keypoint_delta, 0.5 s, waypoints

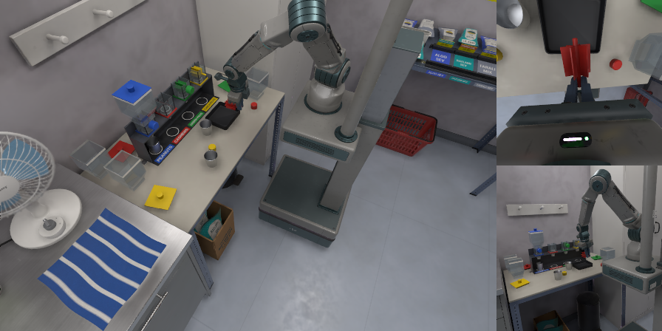R -33 822 941, 6 98 18, 37 -19 91, 7. Base. Camera 940, 0 80 60, 100 0 0

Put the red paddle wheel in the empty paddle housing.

R346388471490500476489508464 B500500500
